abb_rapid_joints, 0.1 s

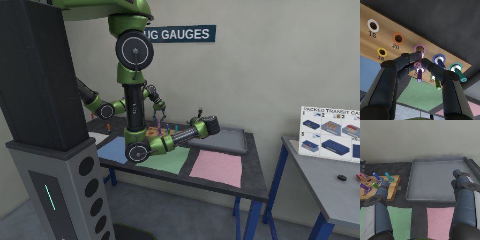R joints 57 -9 116 78 -107 27, 457 -400 180, 93 7 -37, 8 -100 0, 126, tips 0 -75 146, 12 74 147, -12 74 147. L joints -25 29 76 25 -78 138, 605 -72 95, -3 4 -100, 37 -93 -5, 3, tips 0 10 145, 12 -9 146, -12 -11 146. Torso joints 696. Base. Camera -465 -545 577, 89 26 -38, 28 -96 1
T_ROB_R: MoveAbsJ [56.9,-9.2,115.7,77.6,-107.1,26.8], vmax, fine, tool0;
T_ROB_R: g_MoveTo 126.1;
T_ROB_R: Set_thumb [0.0,-74.9,145.6];
T_ROB_R: Set_index [11.5,73.7,146.7];
T_ROB_R: Set_middle [-11.5,73.7,146.7];
T_ROB_L: MoveAbsJ [-25.1,29.2,76.2,25.2,-77.8,138.1], vmax, fine, tool0;
T_ROB_L: g_MoveTo 2.8;
T_ROB_L: Set_thumb [0.0,10.1,144.8];
T_ROB_L: Set_index [11.5,-9.0,145.7];
T_ROB_L: Set_middle [-11.5,-10.8,146.4];
Set_torso [695.5];
Set_base [0.0,0.0,0.0];

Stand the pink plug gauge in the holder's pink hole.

T_ROB_R: Set_index [11.5,73.6,146.8];
T_ROB_L: MoveAbsJ [-25.2,29.4,75.3,25.0,-77.6,138.0], vmax, fine, tool0;
T_ROB_L: g_MoveTo 0.0;
T_ROB_L: Set_thumb [0.0,1.7,141.4];
T_ROB_L: Set_index [11.5,-3.1,143.6];
T_ROB_L: Set_middle [-11.5,-0.7,142.1];
Set_base [-0.1,0.1,0.0];
